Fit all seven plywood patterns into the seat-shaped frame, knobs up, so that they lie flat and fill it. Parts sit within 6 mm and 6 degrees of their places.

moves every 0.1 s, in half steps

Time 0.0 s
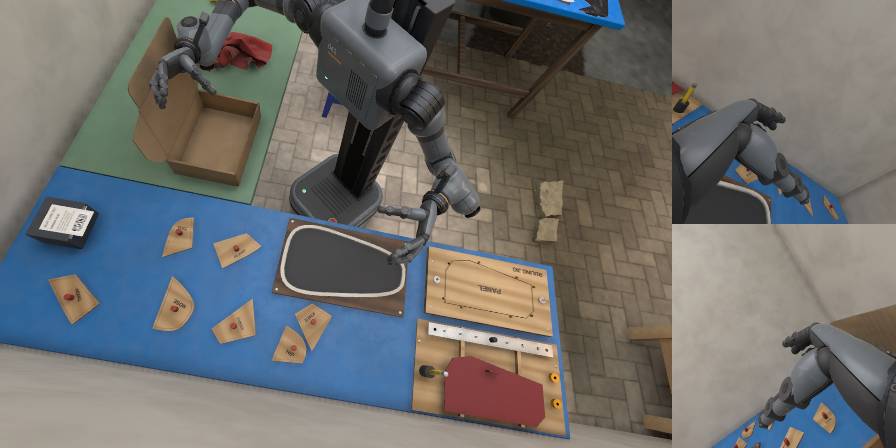C566 R432665402551517415422468447096t517487622i529606624m506607625r482607621e454685537 L555670318402511483483498598096t517513622i529394624m506393625r482393621e625727409

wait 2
Rr501490501
Rr504458495
Rr505437468
Rr504448448
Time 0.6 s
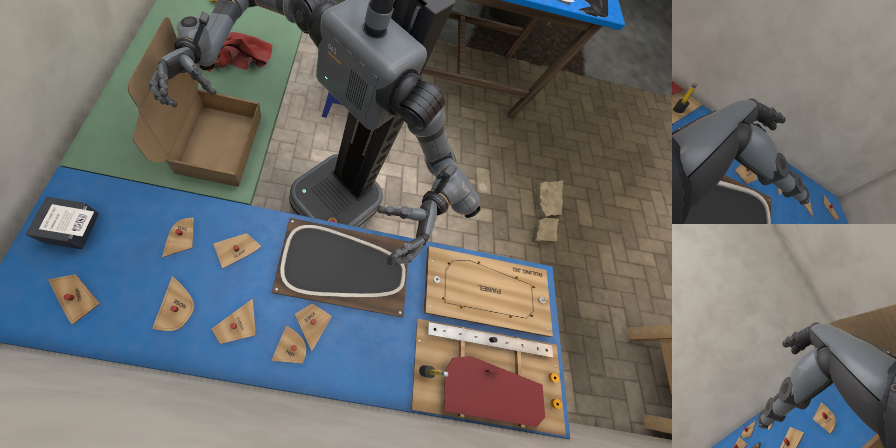C566 R432665402551517415422468447096t517487622i529606624m506607625r486564614e454685537 L555670318402511483483498598096t517513622i529394624m506393625r482393621e625727409

Rr501476454
Rr500496476
Rr500500492
hold
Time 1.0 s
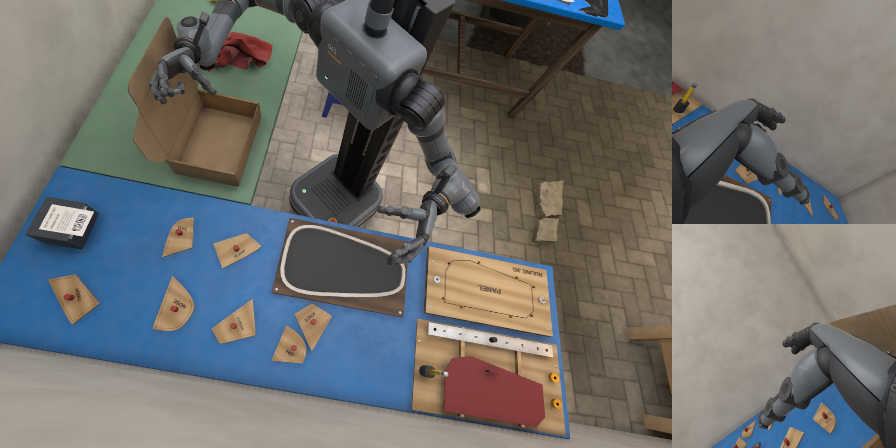C566 R432665402551517415422468447096t517487622i529606624m506607625r487540568e454685537 L555670318402511483483498598096t517513622i529394624m506393625r482393621e625727409

R500498500t500506502i499494501m500494500
R500494500t500511502i499489501m500488500
R500492500t500512502i499489501m500488500
Rt500512500i499488500m500488500
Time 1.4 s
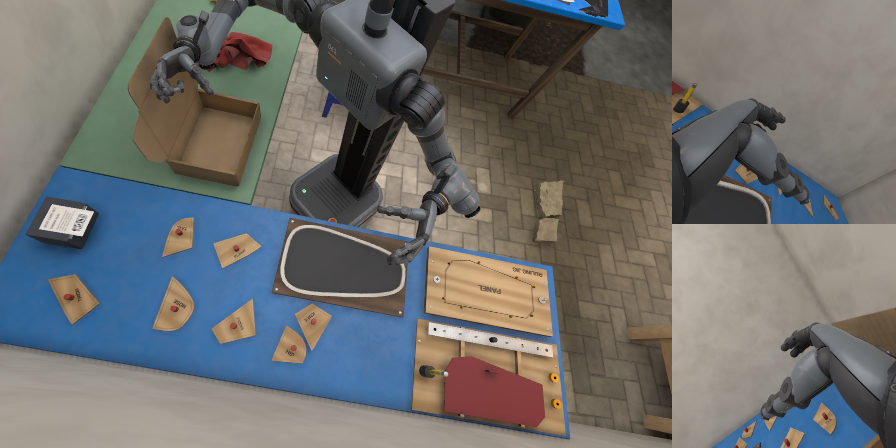C566 R432664402551517415421468447083t517497624i528595625m506597625r487540567e453685537 L555670318402511483483498598096t517513622i529394624m506393625r482393621e625727409

Rt500510500i499488500m500488500
Rt500509500i499489500m500488500
Rt500511500i499489500m500488500
Rt500510500i499489500m500488500
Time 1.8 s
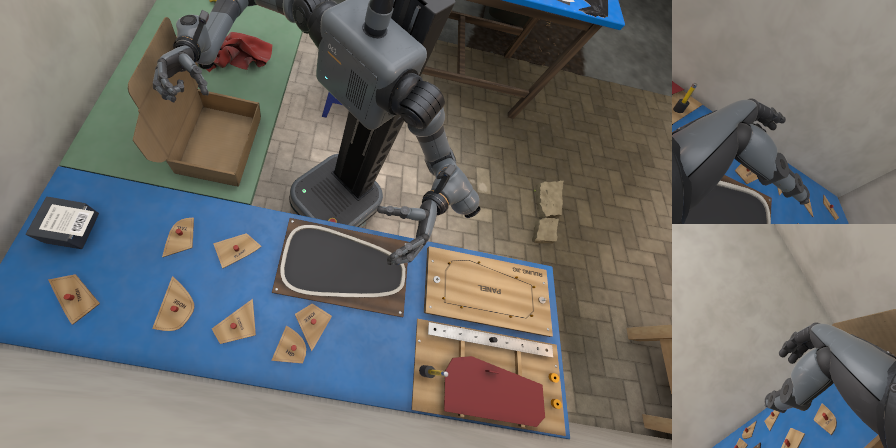C566 R432664402551517415422468447057t517509624i527582625m506582625r487540567e453685537 L555670318402511483483498598096t517513622i529394624m506393625r482393621e625727409

Rt500509500i499488500m500488500
Rt500509500i499495500m500495500
R500496500t500509500i500495500m500495500 L500496500
R500486500t500505499i500495499m500496499r500500499e500488500 L500486500e500486500
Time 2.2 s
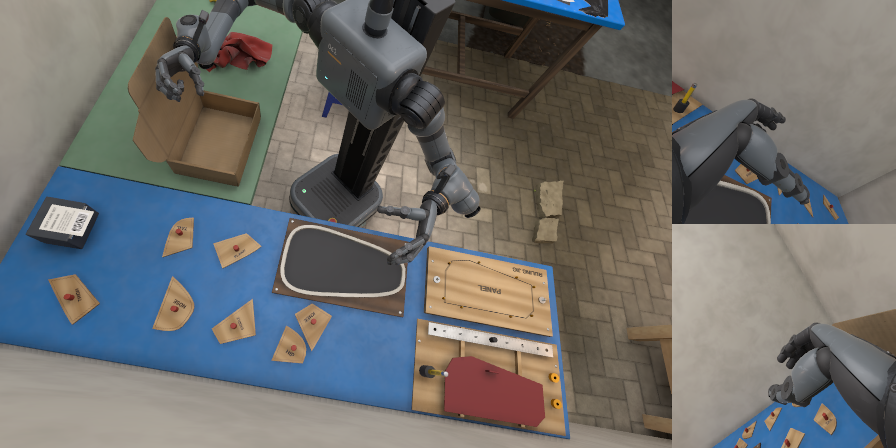C566 R432664402551517415422468447035t517520624i526572625m506572625r487540567e453684537 L555669318402511483483498598096t517513622i529394624m506393625r482393621e625727409

R500474500t500500499i500498500m500499500e500474500 L500474500e499472502
R500464500t500502500i500499500m500499500e500464500 L500464500e499462502
R502456501t501512498i500495499m500495499r500500498e500456500 L502454501e501458496
R500448500t500502500i500501500m500499500r500500501e497450501 L502448501e504456493
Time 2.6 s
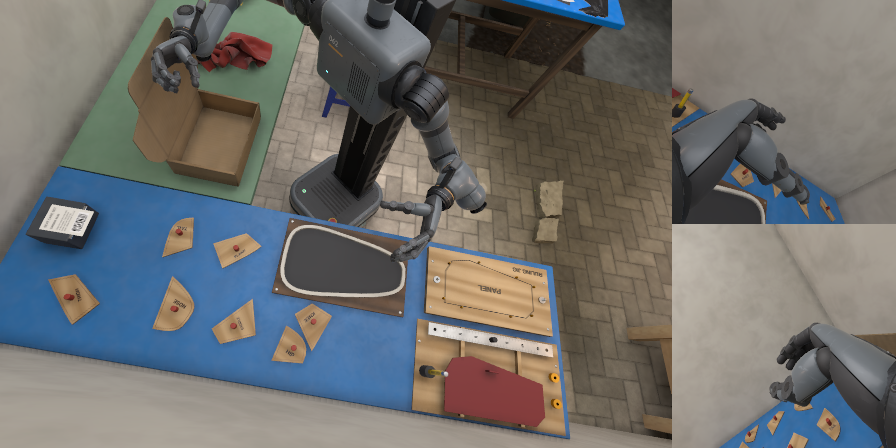C566 R432656402551517415422468447027t517525623i525568625m506569624r487540566e453677537 L555661318402511483483498598096t517513622i529394624m506393625r482393621e625719408

R500452500i500502500m500501500r500500501e497452501 L500452500e504456493
R500458500e500458500 L498458499e501460498
R500460500e500460500 L500460500e500460500
R500462500e500464500 L500462500e499462504
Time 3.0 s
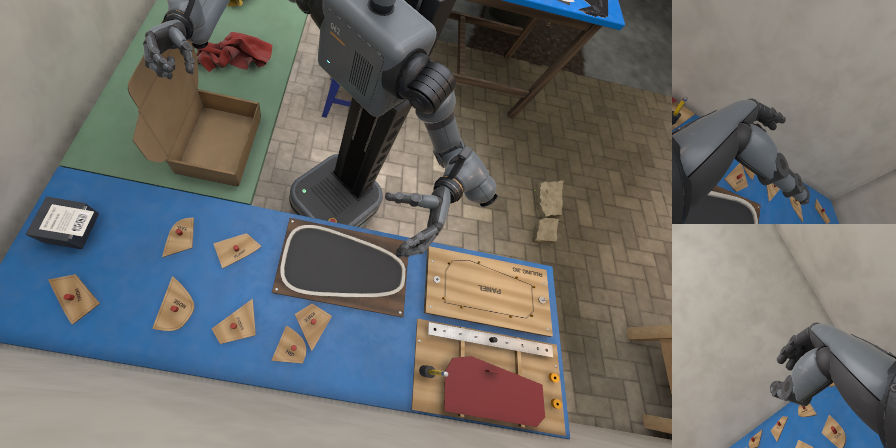C566 R432645402551517415422468447029t517524623i526570625m506570624r487540567e453666537 L555651318402511483483498598096t517513622i529394624m506393625r482393621e625710407

R500462500e502462501 L500462500e499460502
R500460500e500460500 L500460500e499460502
R500460500e500460500 L500460500e499460502
R500460500e500462500 L500460500e499460502
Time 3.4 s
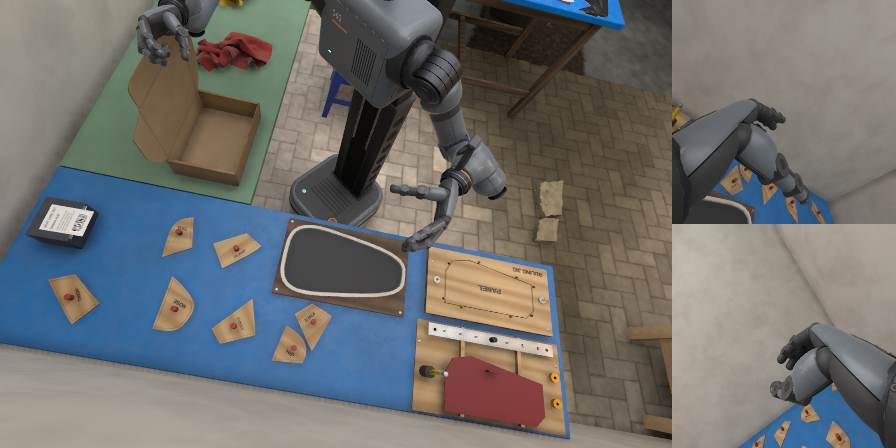C566 R432638402551517415422468447029t517524623i526570625m506570624r487540567e453658537 L555644318402511483483498598096t517513622i529394624m506393625r482393621e625700408

R500460500e500460500 L500460500e500460500
R500460500e500460500 L500460500e500460500
R502460501e500460500 L500460500e500460500
R500460500e502460501 L500460500e500460500
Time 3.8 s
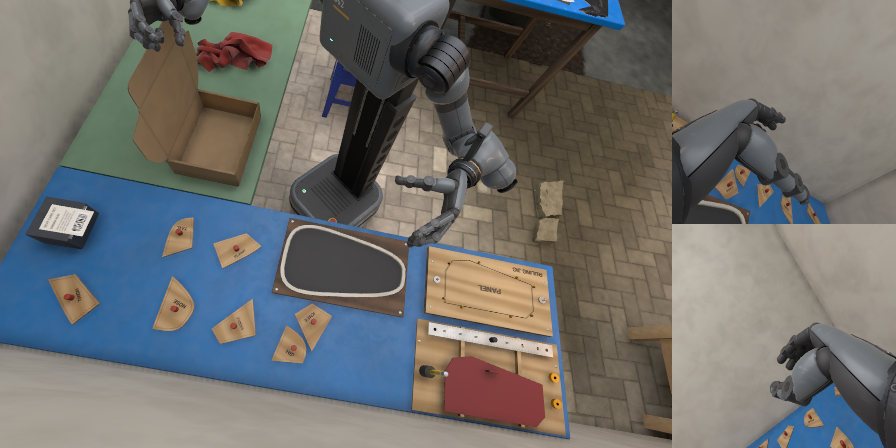C566 R432628402551517415422468447029t517524623i526570625m506570624r487540567e453649537 L555633318402511483483498598096t517513622i529394624m506393625r482393621e625691408

R500464500e502464501 L500464500e497462503
R500472500e503470499 L500472500e494464513
R499484502 L500482500e495476511
R499494502 Le499492504
